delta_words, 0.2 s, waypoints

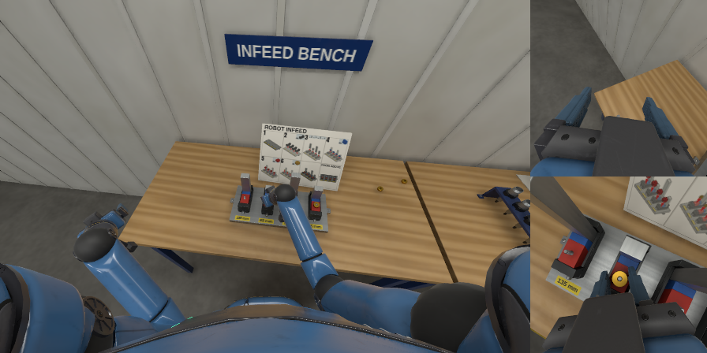R 14 767 456, -24 87 44, 88 0 48, 35. L -517 586 274, -56 60 57, 68 -5 73, 94. Base. Camera 851, 0 79 61, 100 0 0

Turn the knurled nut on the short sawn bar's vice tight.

R away 1 ccw 10 close 35 L right 0 B500500500
